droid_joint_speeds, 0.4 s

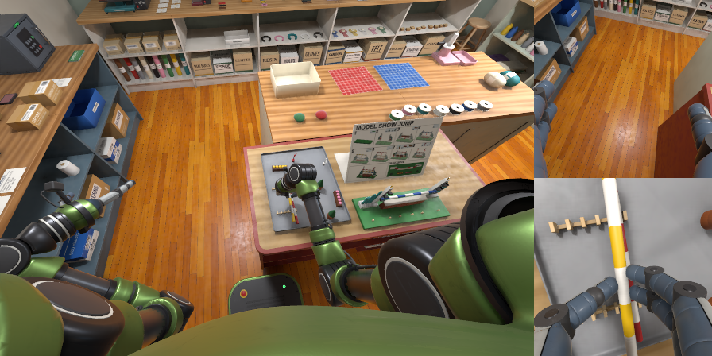R joints -5 -2 103 26 -88 98, 489 -173 80, 15 -23 -96, -9 -97 22, 7, tips 0 -13 145, 12 11 147, -12 12 146. L joints 56 -1 146 76 -112 76, 420 401 408, 81 14 -58, 17 -98 0, 126, tips 0 75 145, 12 -74 147, -12 -74 147. Torso joints 774. Base. Camera 100 -9 904, 51 -8 -86, -16 -99 0

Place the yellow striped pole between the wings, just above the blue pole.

[0.52, -0.15, 0.43, 0.01, -0.17, 0.16, 1.00, 0.000, 0.000, 0.000, 0.000, 0.000, 0.000, 0.000, 0.000, 0.000, 0.00, 0.00, 0.00, 0.00, 0.00, 0.00, 0.00, 0.000, 0.000, 0.000, 0.000, 0.000, 0.000, 0.000, 0.000, 0.000, 0.000, 0.000, 0.000, 0.000]
